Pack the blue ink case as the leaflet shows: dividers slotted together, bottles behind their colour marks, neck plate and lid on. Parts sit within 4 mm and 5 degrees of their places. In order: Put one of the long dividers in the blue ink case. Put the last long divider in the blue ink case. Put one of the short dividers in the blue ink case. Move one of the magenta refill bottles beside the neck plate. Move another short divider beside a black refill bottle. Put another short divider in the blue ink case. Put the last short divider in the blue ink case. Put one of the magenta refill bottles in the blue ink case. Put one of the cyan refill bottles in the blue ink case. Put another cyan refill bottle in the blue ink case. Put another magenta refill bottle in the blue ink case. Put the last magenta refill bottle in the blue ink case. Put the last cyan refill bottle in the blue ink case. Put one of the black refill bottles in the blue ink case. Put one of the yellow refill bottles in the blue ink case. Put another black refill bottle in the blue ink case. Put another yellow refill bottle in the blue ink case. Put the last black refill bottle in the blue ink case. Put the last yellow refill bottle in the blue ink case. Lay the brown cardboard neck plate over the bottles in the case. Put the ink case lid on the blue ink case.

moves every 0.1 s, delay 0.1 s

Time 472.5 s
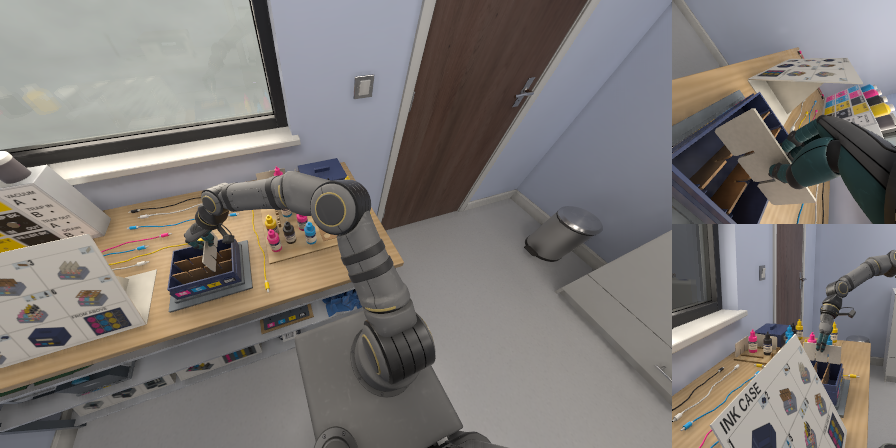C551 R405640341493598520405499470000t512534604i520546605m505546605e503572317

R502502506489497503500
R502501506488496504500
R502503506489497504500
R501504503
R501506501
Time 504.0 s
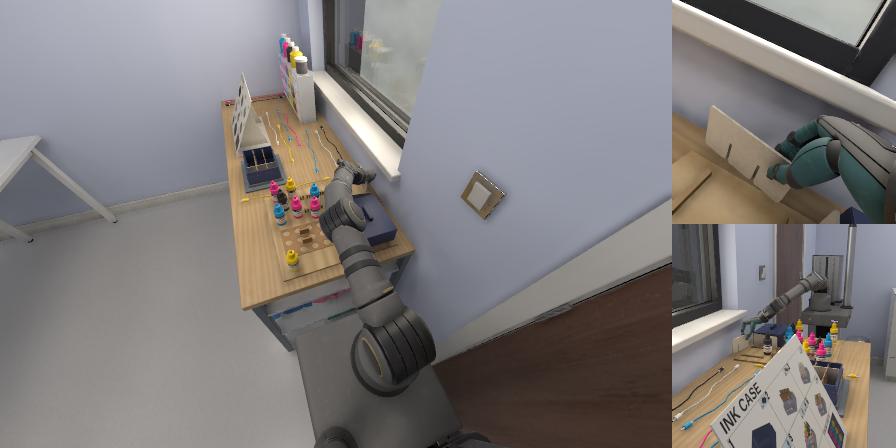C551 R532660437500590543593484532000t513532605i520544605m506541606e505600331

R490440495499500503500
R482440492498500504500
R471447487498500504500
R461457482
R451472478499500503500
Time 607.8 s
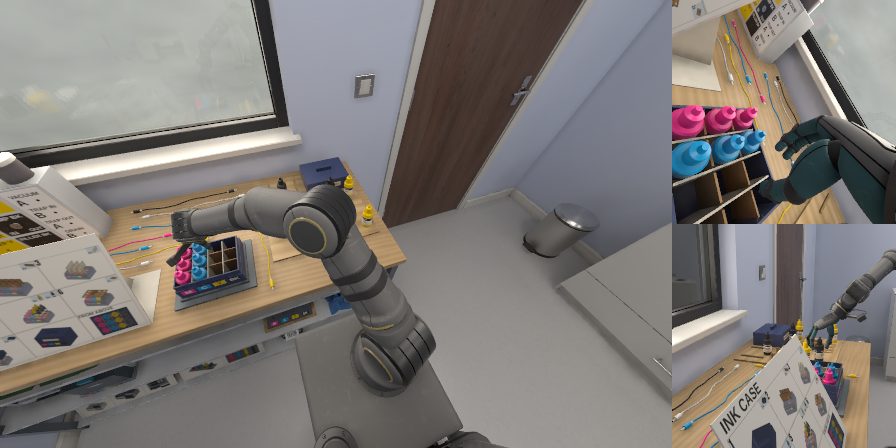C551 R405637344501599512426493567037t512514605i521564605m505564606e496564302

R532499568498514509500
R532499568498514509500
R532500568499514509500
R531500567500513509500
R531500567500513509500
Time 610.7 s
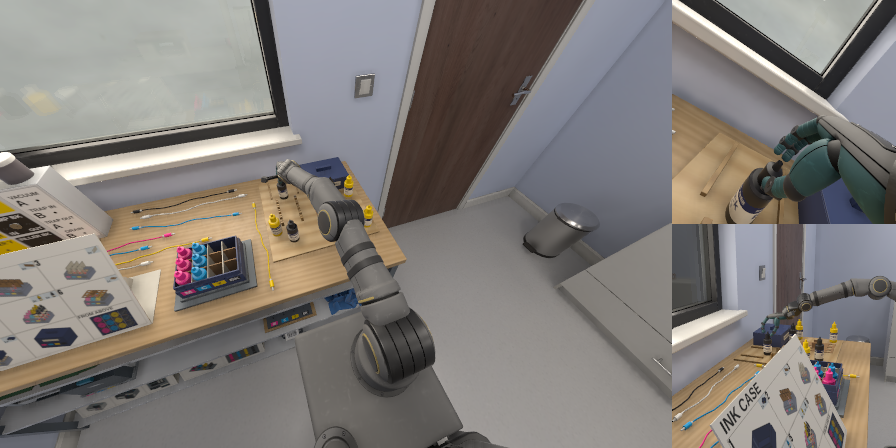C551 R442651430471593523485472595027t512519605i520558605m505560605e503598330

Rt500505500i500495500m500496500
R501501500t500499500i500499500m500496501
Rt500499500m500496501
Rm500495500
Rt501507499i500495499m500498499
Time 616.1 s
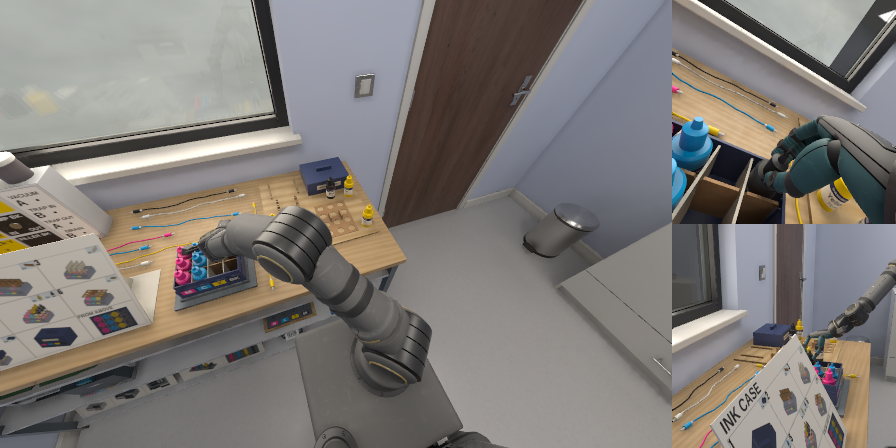C551 R411651354470594515492482598016t513525604i520553606m505553605e486566292

R501500501
hold
Rt501511497i499494498m500496498
Rt500504499i500498499m500499499
R501501501t500499500i500501500m500501500
R501500501t500499500i500501500m500501500
R501496501t500498500i500502500m500502500
R503481502499499498500t500498500i500502500m500503500
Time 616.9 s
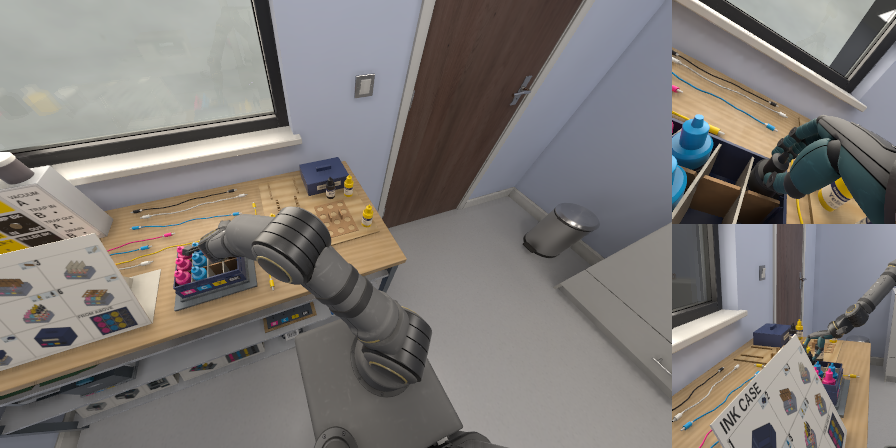C551 R411651355470594515492482598018t513523605i520554606m505554605e486567293

R507466506498498496500t500494500i500507500m500506500
R522461517496495493500t500491500i500510500m500509500
R537467529495493490500
R550480539494491488500t500496500
R555490544495491486500i500501500
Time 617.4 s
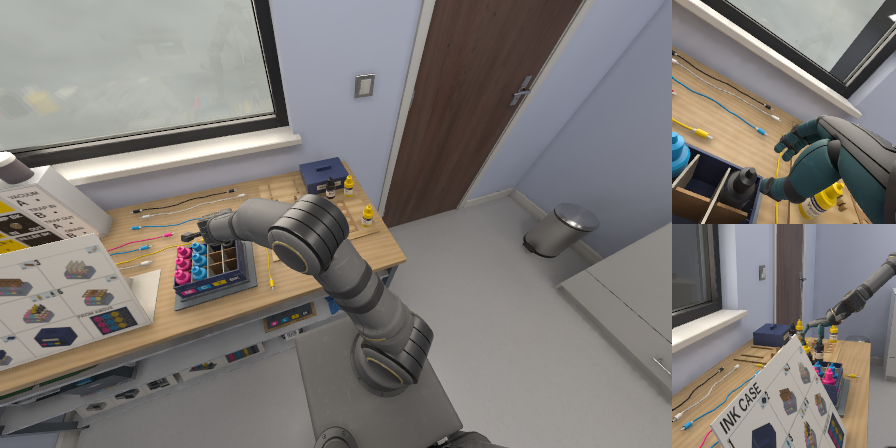C551 R415642357474596512488485598033t513516605i520562606m505561605e494561295

R557498545495491486500
R555504543495491486500
R546513535496492488500
R534520526497493489500
R519518514
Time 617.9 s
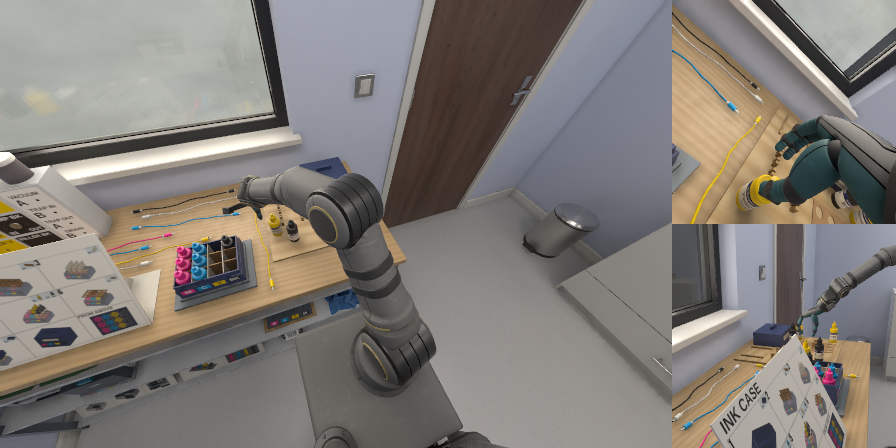C551 R439640376494600501473497596038t512514605i520565606m505564605e505560304

R509510507499498496500
hold
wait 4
R500500500
hold
hold
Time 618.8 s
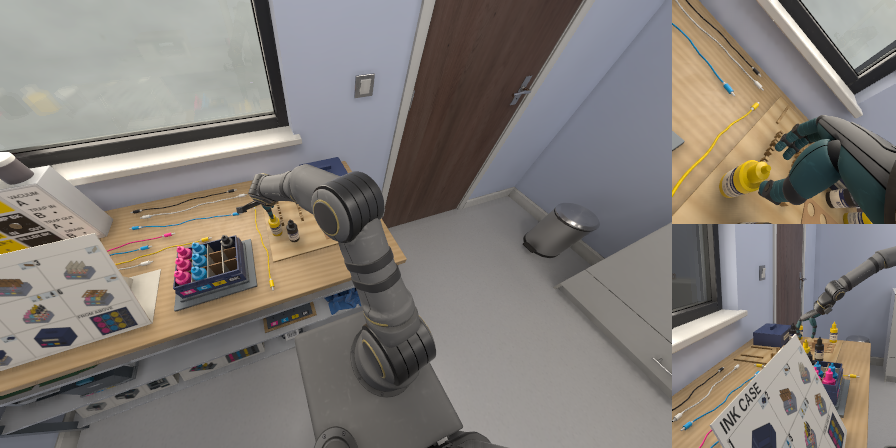C551 R444644380500600500469500595038t512514605i520565606m505564605e505562307

R500511500t500506500i500494500m500495500
R500521500
R500528500t500506500i500494500
R500526500t500505500i500493500m501495500
R500518500t500504500i500494500m501495500e496507506
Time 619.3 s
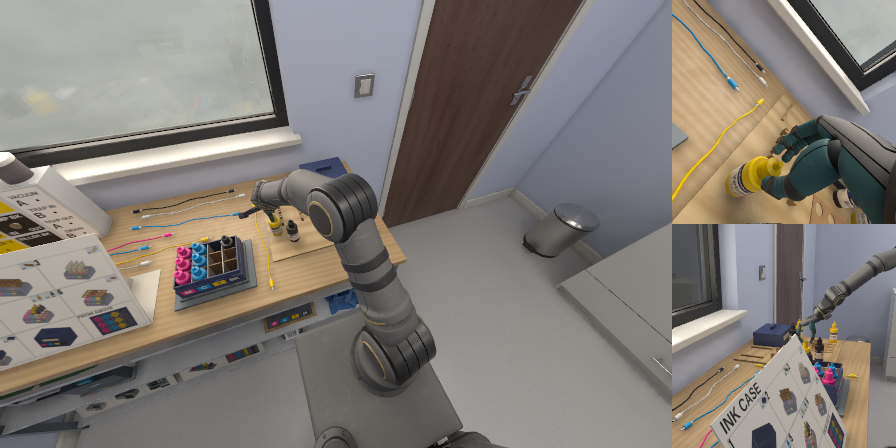C551 R443650379500600500469500595028t513519605i520559606m505560605e503564308

R500509500500499501500t500505500i500493500m500495500e499504504
R501503501t500505500i500493500m500495500e501501503
Rt500505500i500493500m500495500
R501501500500500500500t500499500i499498499m500497500
Rt500507498i499496498m500498499
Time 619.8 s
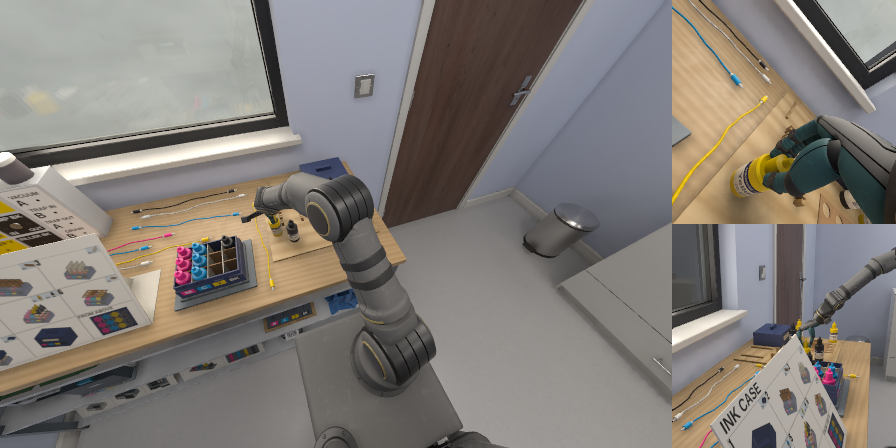C551 R443654380499600500469500595016t513523605i521551607m506553606e502565310

Rt501513496i498494498m499497498
R501498500t502517495i498493498m499495498
R501485500m500495497
R500470500i499491497m500494498
R499450499i499491497
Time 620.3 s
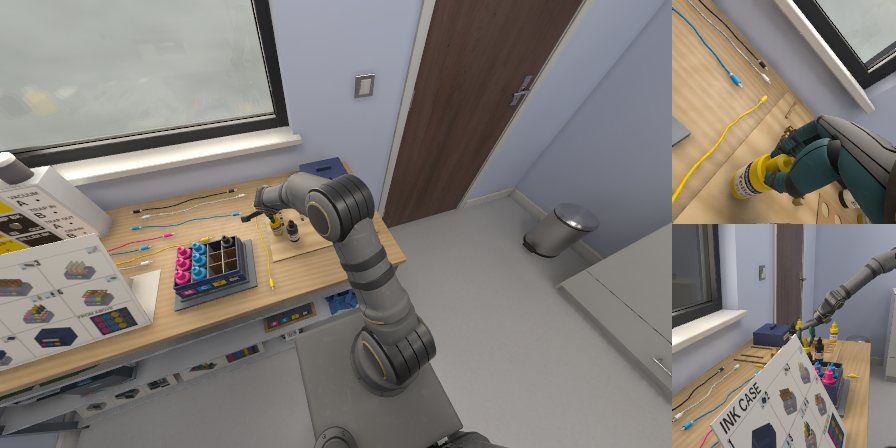C551 R443654379500600500469500595015t513525604i520551606m505553605e503565309

R497438498
R493432495
R488432492
R479436486
R471441481
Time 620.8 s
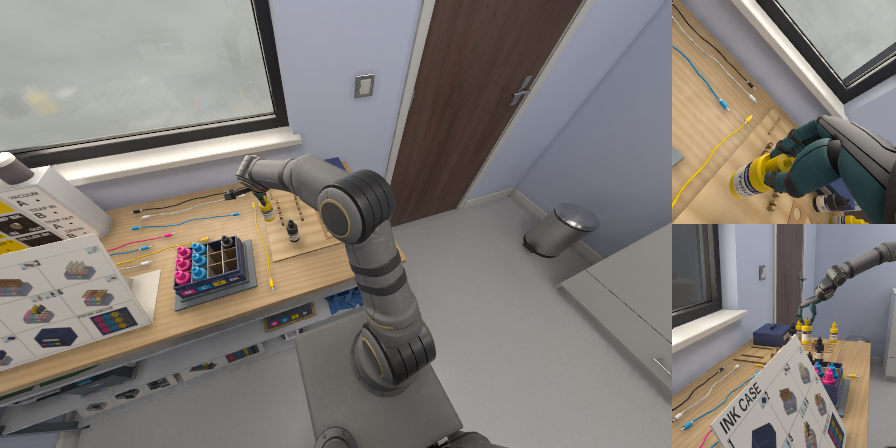C551 R440627378500600500469500595015t513525604i521551606m505553605e508559304

R460453473
R452465468
R446481465
R444493464
R444507463
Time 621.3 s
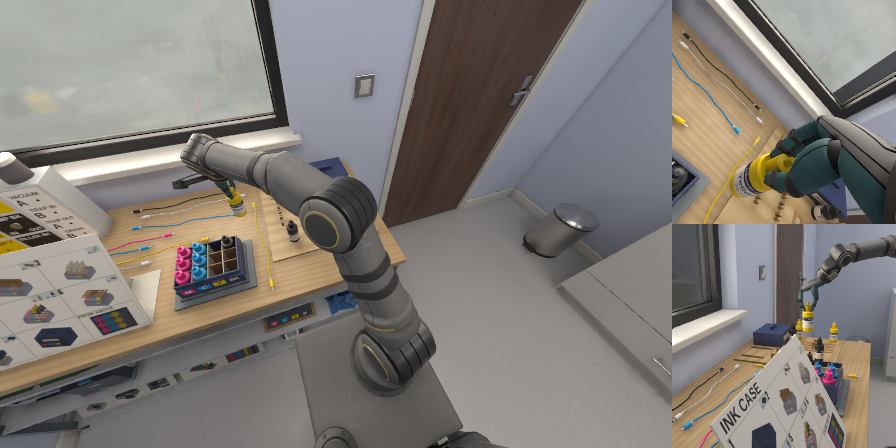C551 R425611367500600500469500595015t513525604i521551606m505553605e502560301

R446517464
R453532468e467527499
R462543475
R475548484
R486544491
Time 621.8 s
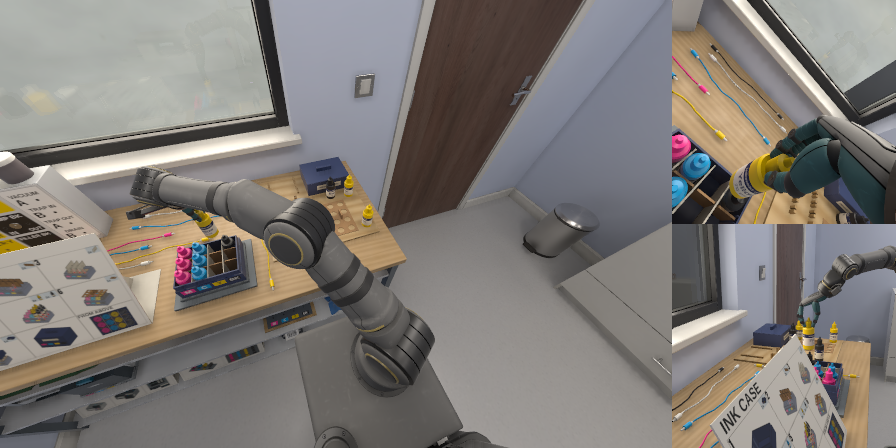C551 R402622352500600500469500595015t513525604i521551606m505553605e488569300

R495529496
R499515499
hold
hold
hold
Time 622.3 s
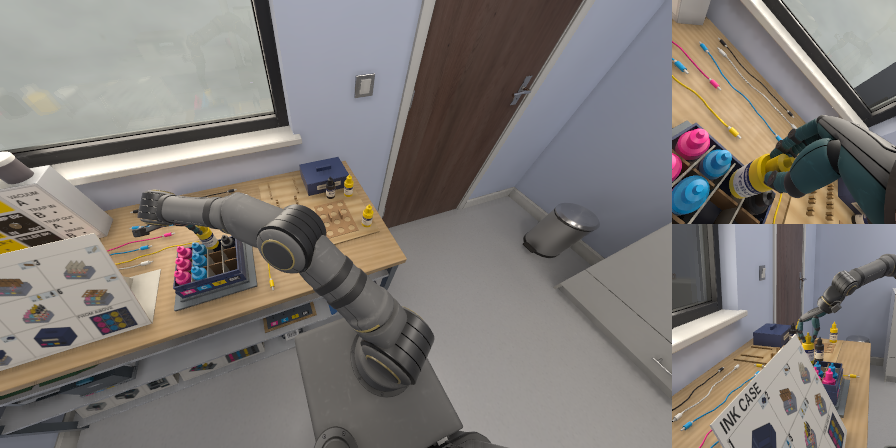C551 R400632350500600500469500595015t513525604i521551606m505553605e484573300

hold
hold
hold
R502499501m500493497
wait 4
R500503500502499500500
R500508500503499501500
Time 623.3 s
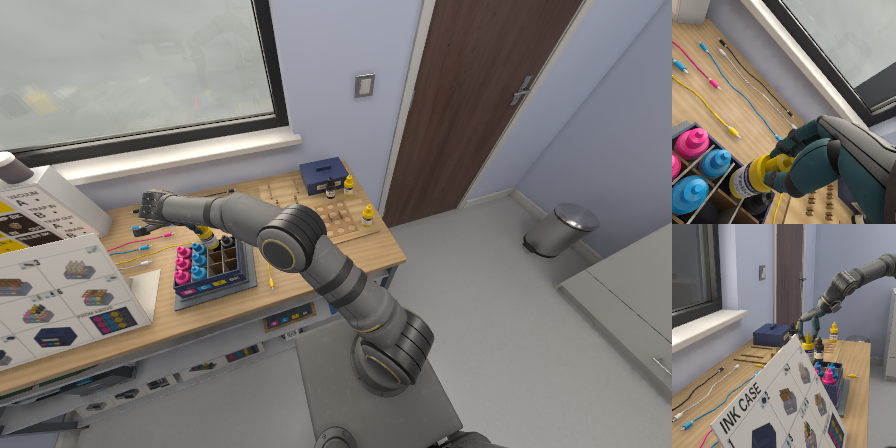C551 R400632351500600500469500595015t513525604i521550606m506553605e484573300

R500510500
R500508500502500501500
R501508501
R501510501
R501516501
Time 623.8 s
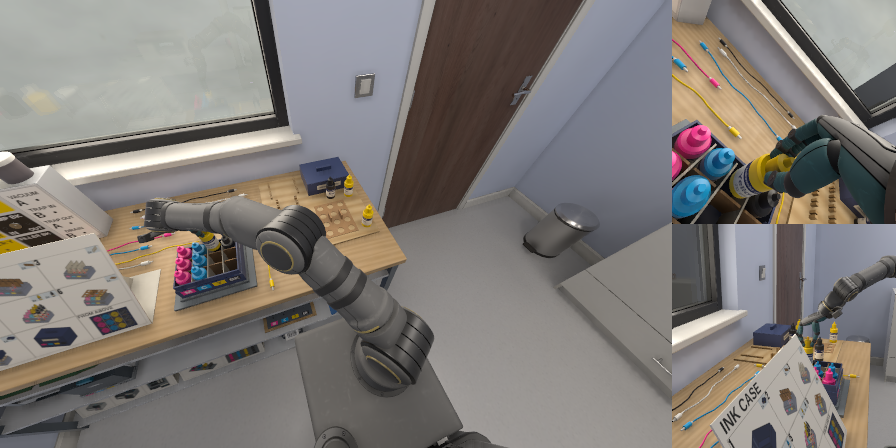C551 R399635351499600503468497595015t513525604i521550606m506553605e484573300

R501523500
R501528500
R501531500
R501529501
R501527500
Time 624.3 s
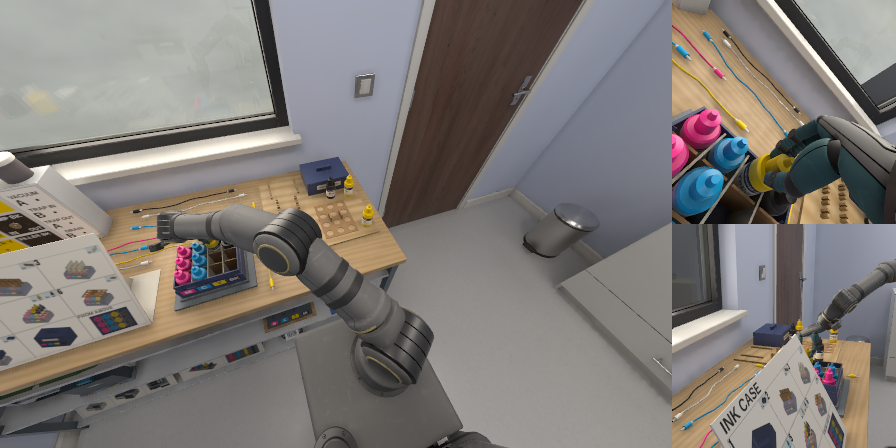C551 R400646351499600503468497595015t513525604i521550606m506553605e482576300

R501518500
hold
hold
R501499501
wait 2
R501500500t501507499i499496499m500496499
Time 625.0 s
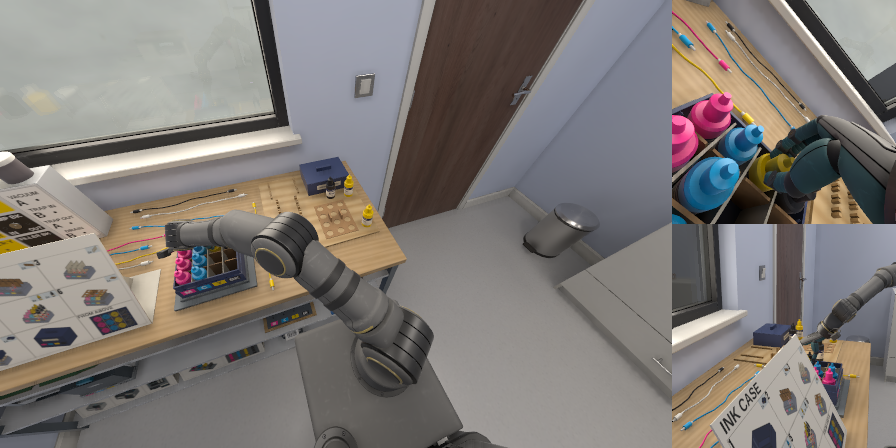C551 R400652351499600503468496595015t513525604i521550606m506553605e481578301

Rt499500500i500499500m500499500
R501499500t500499500i500501500m500501500
R501496501t500499500i500502500m500502500
R504483502500498500500t500498500i500503500m500503500
R510469504500494500500t500498500i500503500m500503500
R527467510499488500500t500492499i499510499m500508499
R545475516499483500500t500491499i499511499m500509499
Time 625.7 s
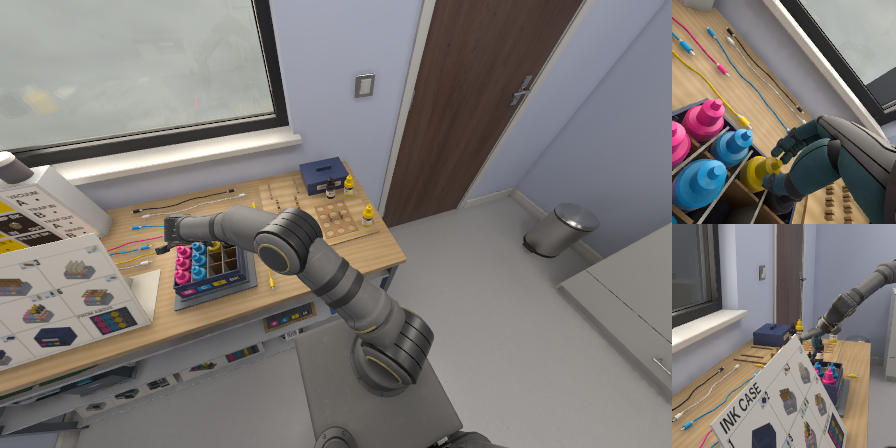C551 R401646351499600503465496594022t512521605i521554606m506557606e483576301

R560487522499479499500t500494500m500507500
R566494524499477499500
R567498524499477499500
R567499524499477499500e558484517
R567500524499477499500
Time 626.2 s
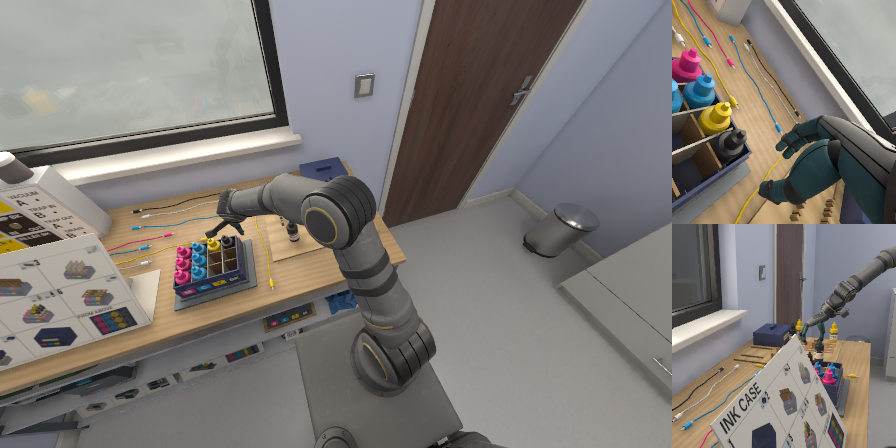C551 R422642359499600502441498581038t512514605i520565605m506565605e502561304

R567500525499477499500
R566500525499477499500
R564500524499478499500
R555503521499480500500
R544506517499483500500
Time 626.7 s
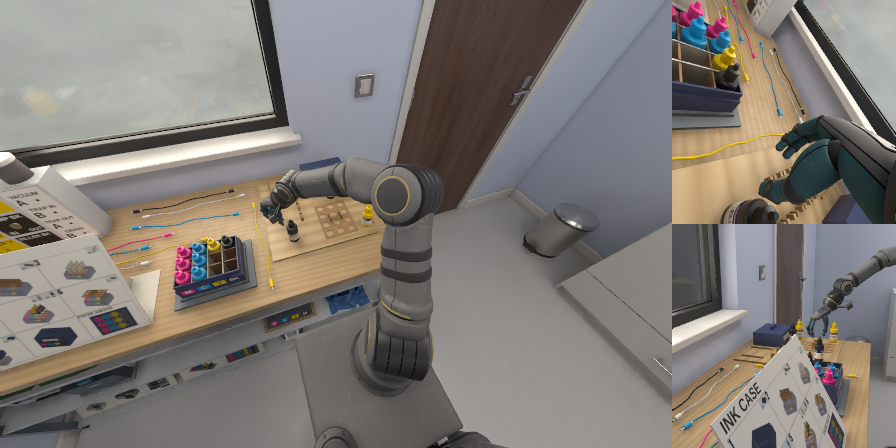C551 R452642370501600501416500555038t512514605i520565605m506565605e528561313

R527506511499489501500
hold
hold
hold
hold
hold
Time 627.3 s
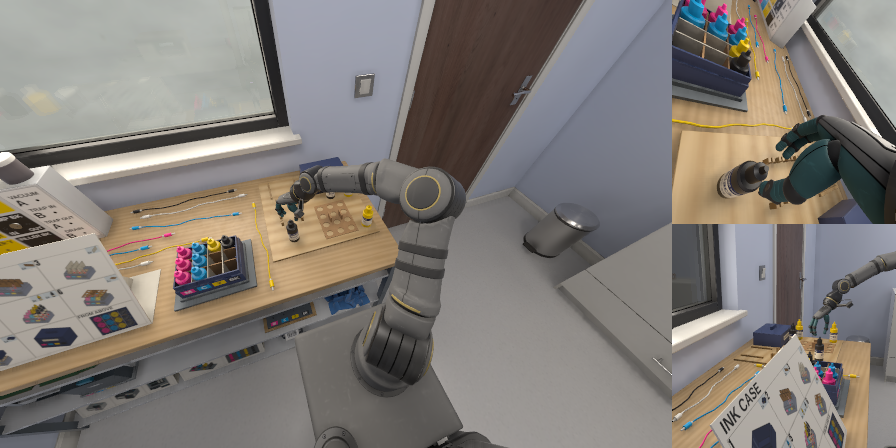C551 R461644374500600501410499544038t512514605i520565605m506565605e542568318

hold
R500501500
hold
hold
R500500500
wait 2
R500510500500500499500t500507500i500495500m500495500
R501521499
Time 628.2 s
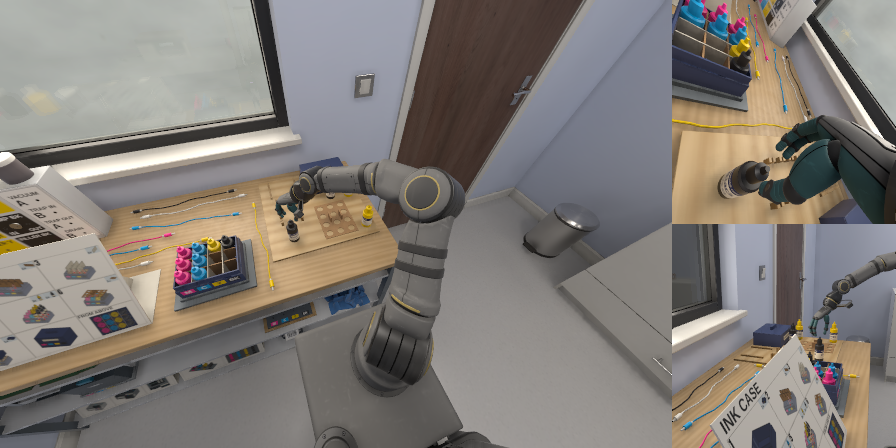C551 R461644373500600500410500544038t512514605i520565605m506565605e541568318

R501528499i500495500m500495500
R501527499t500506500i500495500m500495500
R500518500t500505500i500495500m500495500
Rt500505500i500495500m500495500
R500503500t500505500i500495500m500494500
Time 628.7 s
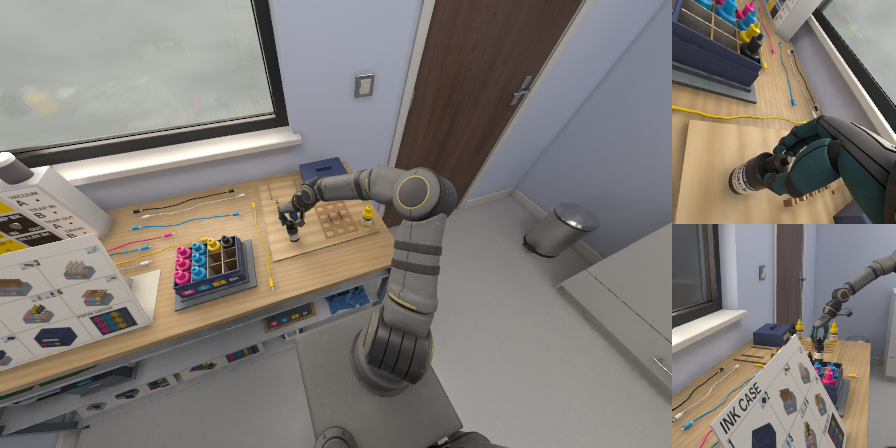C551 R461654373501600500410500544020t512523605i520557605m506556605e540570321

R501500500t500503500i500495500m500494500
Ri500499500m500499500
Rt501508497i499498499m499498498
Rt502514495i499496498m499496497
R500497500t502516495i499494498m499494497
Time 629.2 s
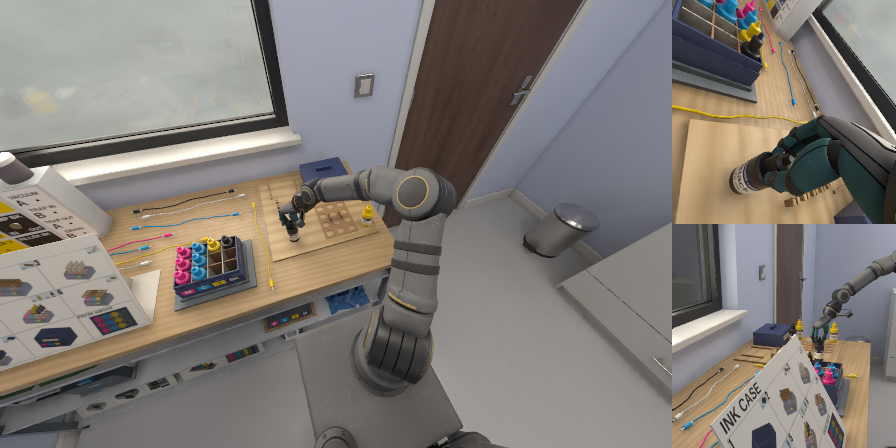C551 R461654373501600500410500544017t512524605i520554606m506554606e540570321

R500484500t501514496i499493498
R500468500t501513496e507492492
R497449499
R493438496499499500500
R485434491
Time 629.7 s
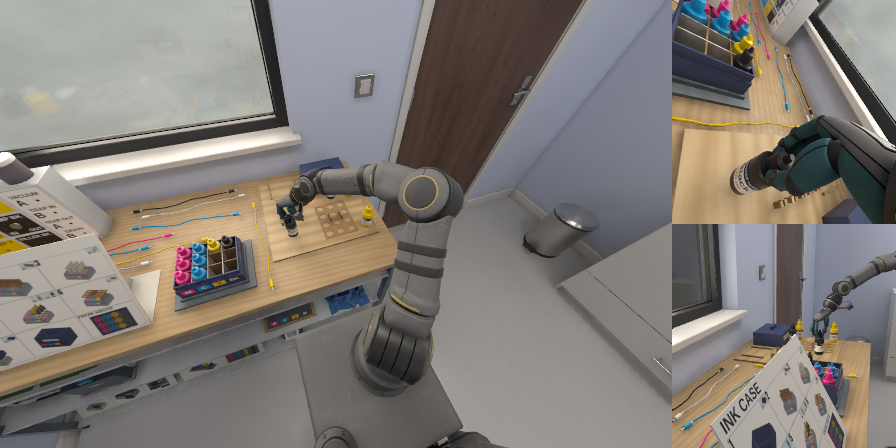C551 R460644373501600501410500544015t513527604i520555605m505554605e541568319

R475436485500498500500
R463446478500498500500
R453458471500498500500
R445473466499498500500
R441485464500498500500
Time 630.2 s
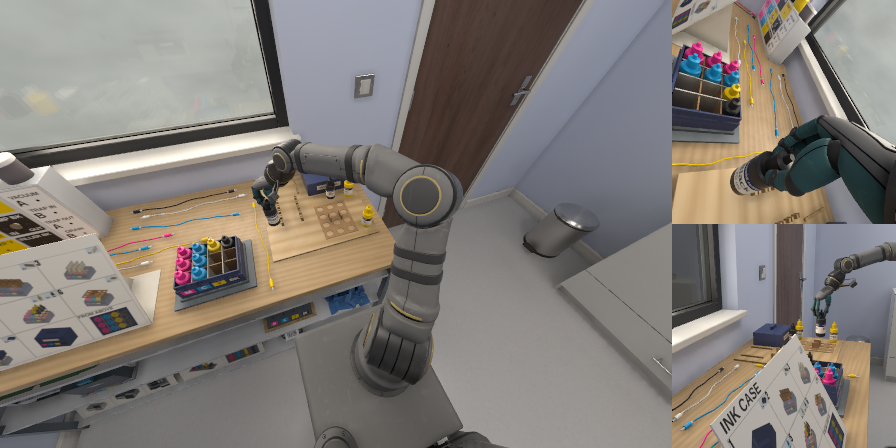C551 R447621365501600500409501542015t513527604i520555605m505554605e536561312

R440495463500498501500e463500500
R440503463500498501500e462504501
R442513464500498501500e461508503
R447524467
R461533475t500512496
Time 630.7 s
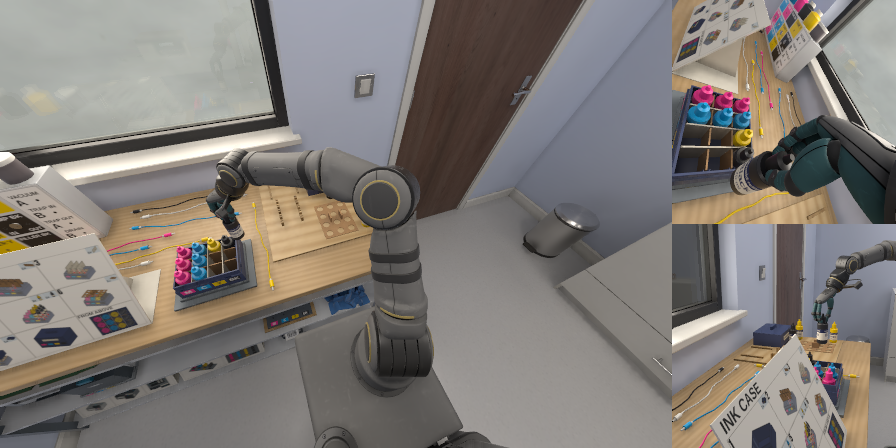C551 R425619351501600500408501540015t513527604i520555605m505554605e520560311

R476536485500499501500
R490527493
R497515498500499500500
hold
hold
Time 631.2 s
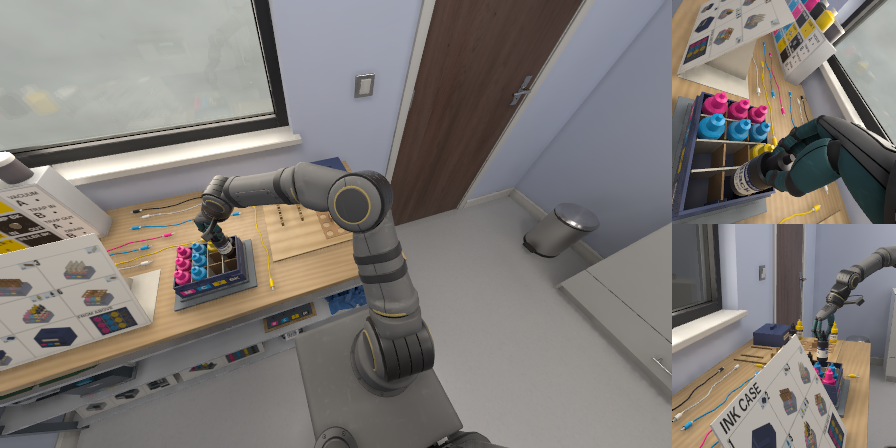C551 R414632344501600500408501538015t512526604i520554605m505554605e511564312

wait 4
R501498501
hold
hold
hold
R503505500500500502500
R504509500500500503500
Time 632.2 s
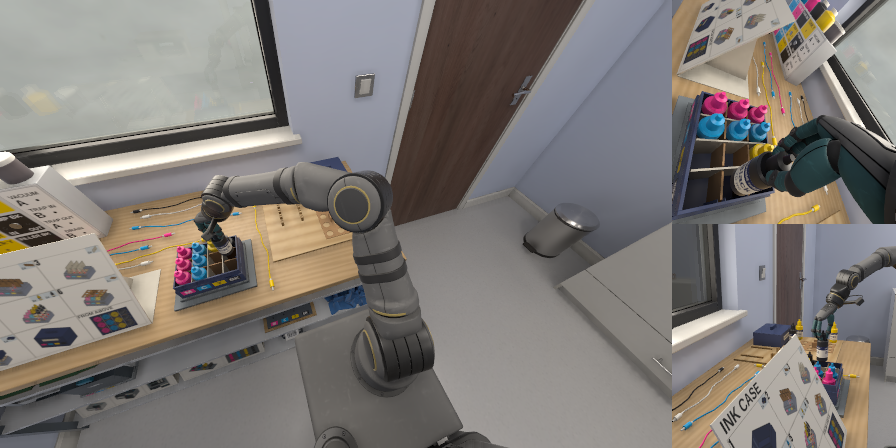C551 R414631344501600500408501538015t512526604i520554605m505554605e511564313

R504511500500500503500
R502509501
R501509501
R501511501
R501516500
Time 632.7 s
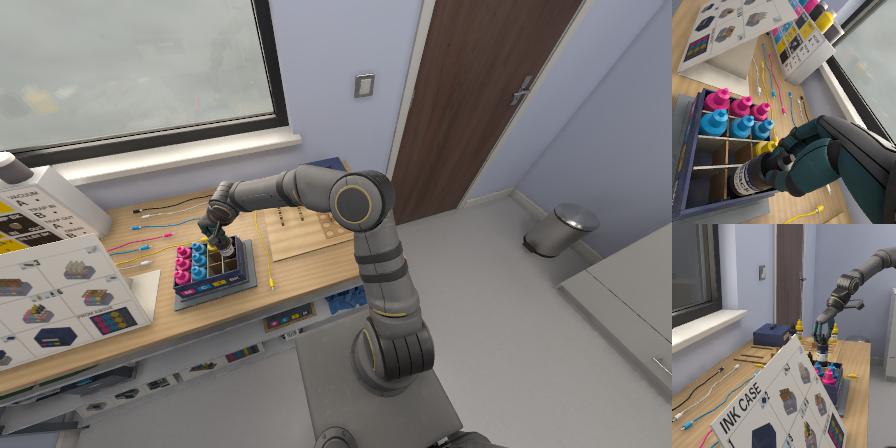C551 R415635344498600500407498538015t512526604i520554605m505554605e512564313

R501522500
R501528500
R501530500
R501530500
R501527500
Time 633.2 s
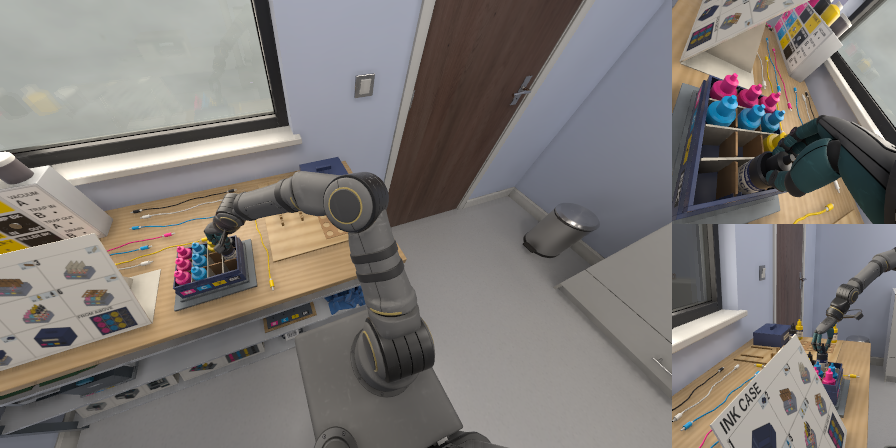C551 R415645344498600500407498538015t512526604i520554605m505554605e509566314

R500518501
hold
hold
hold
R501500500t501509497i499494498m500495498
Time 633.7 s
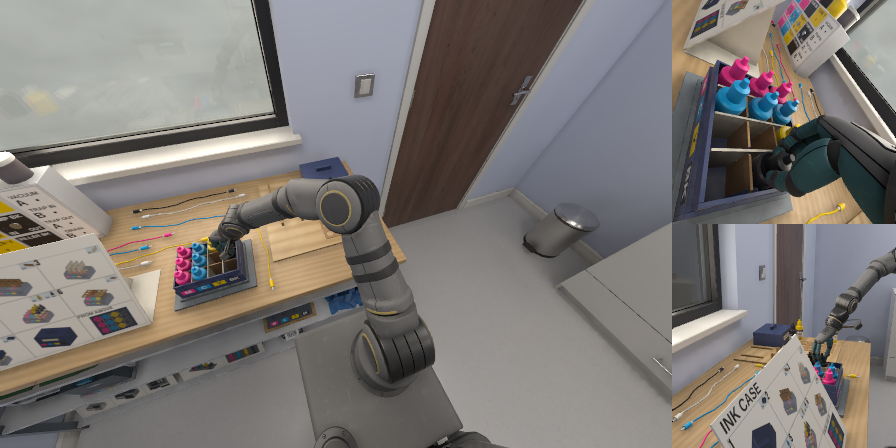C551 R415652344498600500407498538015t512526604i520554605m505554605e506568315

Rt500503499i500498499m500498499
Rt500499500i500501500m500501500
R502496501t500499500i500502500m500502500
R503481501t500499500i500502500m500502500
R508465503t500498500i500503500m500503500
R524459509t500494500i500505500m500505500e533486499
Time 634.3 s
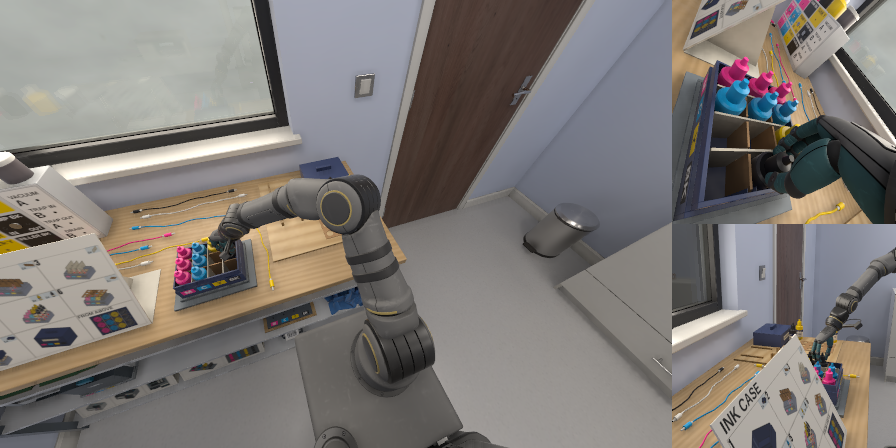C551 R415651344498600500408498538019t512524604i520556605m505556605e507568315

R542464517t501490500i500508500m500508500
R558477524i500506500
R565488526
R568496527500499499500
R569499528
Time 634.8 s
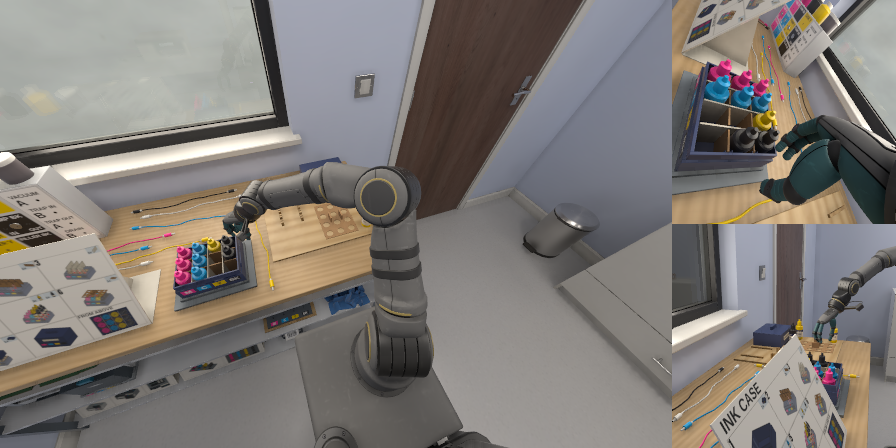C551 R431638351498600500408498538036t512515604i520564605m505564605e524562314

R569500528
R569501528e555513499
R569501528
R568500528
R568500528
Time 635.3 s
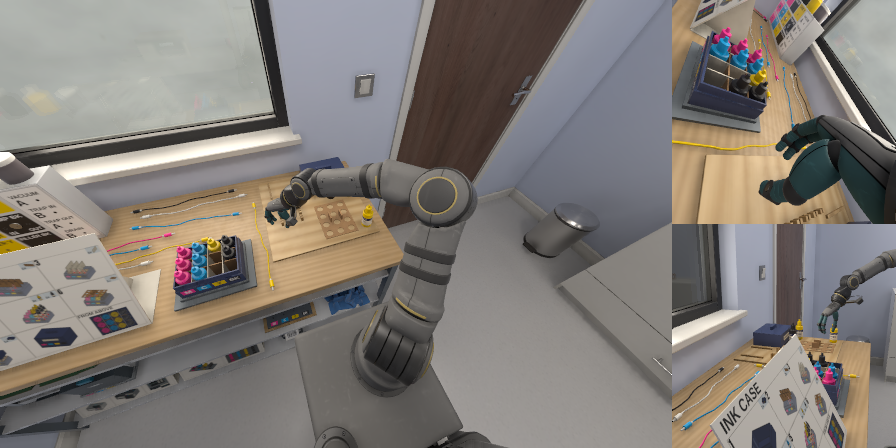C551 R456638361498600501407498537037t512514604i520564605m505564605e546565314

R568500527
R568500527500499499500
R568500527
R568500528
R568500528e528524494
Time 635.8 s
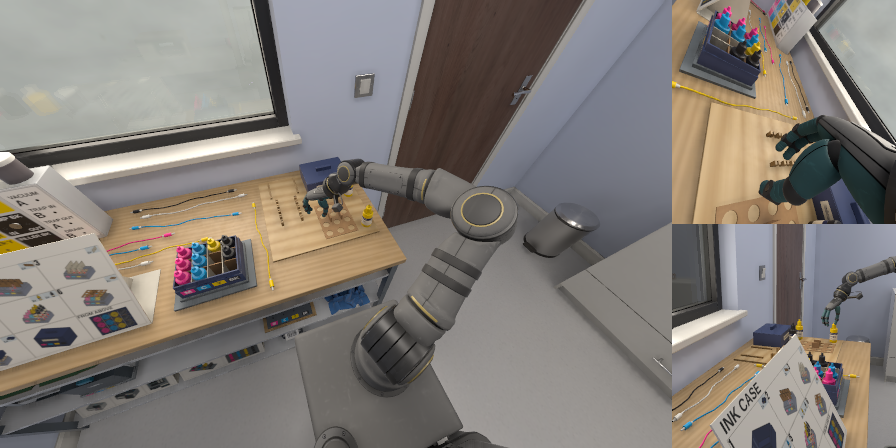C551 R487638374498600501407498537037t512514604i520564605m505564605e564573310

R568500528
R568501528
R567503527499500499500
R564506526
R552514521
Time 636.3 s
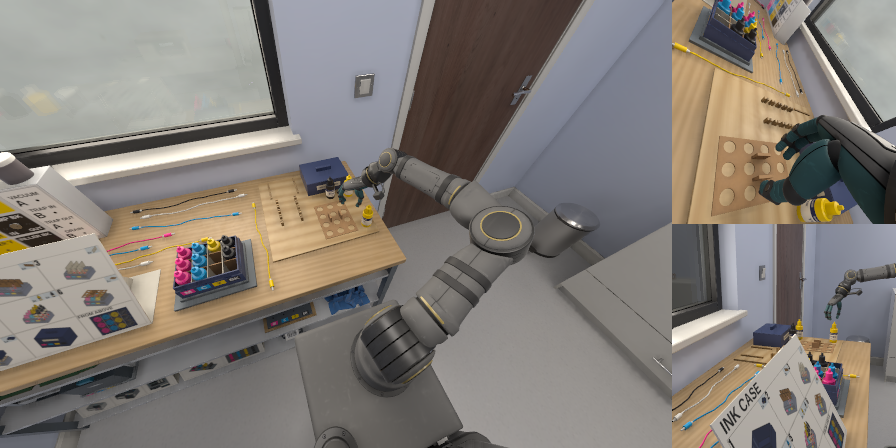C551 R513638384498600500407498536037t512514604i520564605m505564605e574583308

R538521516500500499500
R521518509
hold
hold
R500500500
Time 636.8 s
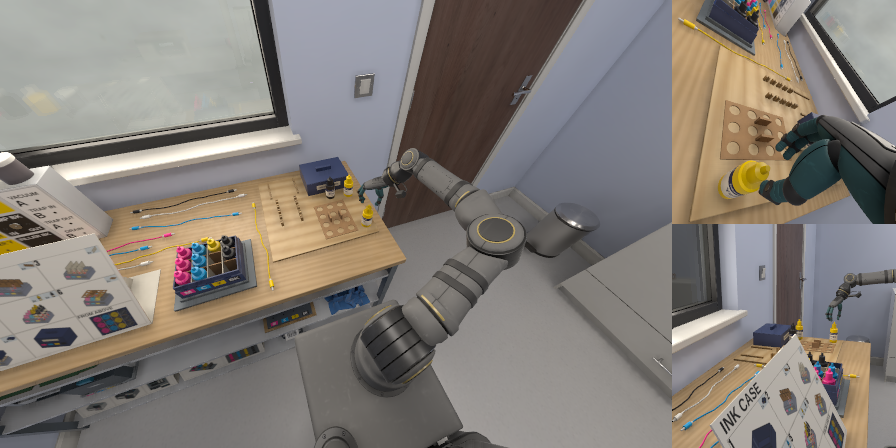C551 R531645392499600500407499536037t512514604i520564605m505564605e576589310

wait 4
R499500500
hold
hold
R499510500t500505500i500495500m501495500
R499520499
R499527499t500505500
R499526499t500504500i500496500m500495500e504513502
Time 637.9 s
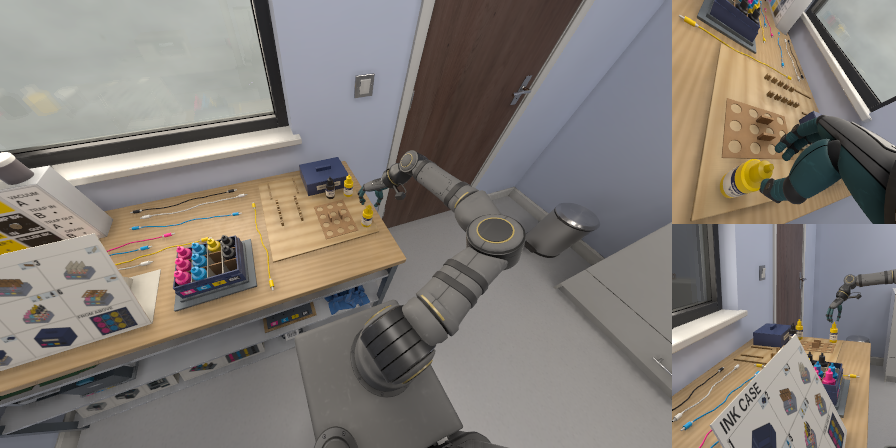C551 R530647392499600500407500536031t513517604i520561605m506561605e576590310

R499518500t500504500i500496500m500495500
Ri500496500m500495500
Rt500504500i500496500m500495500
R500500500t500504500i500496500m500495500
Rt500499500i500496500m500495500
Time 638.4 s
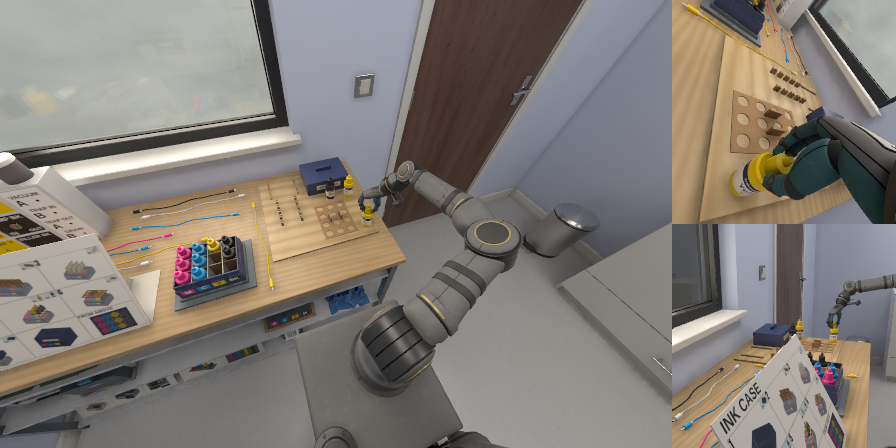C551 R530654392499600500407500536020t513522604i520556605m506554605e577594311

Ri500495500m499500500
Ri500495500m500501500
R500497500i500495500
R500485500t501507499i499499499m500497499
R500469500t501512497i499498498m500494498
